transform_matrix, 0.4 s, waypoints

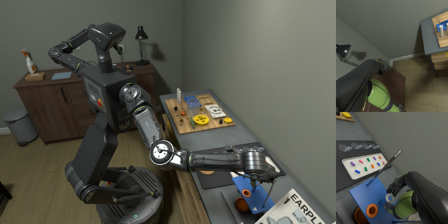R 191 -763 169, 3 -1 -100, 99 -11 3, 19, tips 15 30 124, 24 64 126, 6 65 125, -10 42 59, -22 41 54. L 312 482 386, 0 0 -100, -100 0 0, 96, tips 15 12 123, 21 -106 124, 4 -106 125, -13 -107 122, -28 -104 102. Base. Camera -376 -891 815, 56 62 -55, 73 -68 -3
right matrix: 0.113 0.993 0.028 0.191 0.994 -0.113 -0.007 -0.763 -0.004 0.028 -1.000 0.169; gripper: 0.019; thumb: 0.015 0.030 0.124; index: 0.024 0.064 0.126; middle: 0.006 0.065 0.125; ring: -0.010 0.042 0.059; little: -0.022 0.041 0.054
left matrix: 0.000 -1.000 0.001 0.312 -1.000 0.000 0.000 0.482 0.000 -0.001 -1.000 0.386; gripper: 0.096; thumb: 0.015 0.012 0.123; index: 0.021 -0.106 0.124; middle: 0.004 -0.106 0.125; ring: -0.013 -0.107 0.122; little: -0.028 -0.104 0.102
base: 0.000 0.000 0.000

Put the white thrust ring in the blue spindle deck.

right matrix: 0.114 0.993 0.042 0.190 0.992 -0.116 0.051 -0.763 0.056 0.036 -0.998 0.164; gripper: 0.004; thumb: 0.015 0.034 0.123; index: 0.023 0.061 0.125; middle: 0.006 0.063 0.125; ring: -0.011 0.042 0.058; little: -0.021 0.040 0.053
